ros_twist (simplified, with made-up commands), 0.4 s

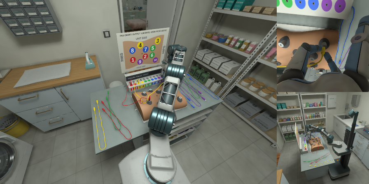R 567 -373 1009, -11 5 -99, -64 -77 3, 15, tips 0 -17 158, 124 0 138, 0 17 158, -124 0 138. Base. Camera 15 132 1570, 65 -27 -71, -38 -93 0

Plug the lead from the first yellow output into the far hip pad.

twist: {linear: {x: 0.000, y: 0.000, z: 0.000}, angular: {x: 0.00, y: 0.00, z: 0.00}}
gripper: {position: 0.000}
thumb: {thumb_x: 0.000, thumb_y: 0.022, thumb_z: -0.012}
index: {index_x: -0.002, index_y: 0.000, index_z: 0.002}
middle: {middle_x: 0.000, middle_y: -0.030, middle_z: -0.016}
ring: {ring_x: 0.000, ring_y: 0.000, ring_z: 0.000}
cmd_vel: {linear: {x: 0.000, y: 0.000}, angular: {z: 0.000}}
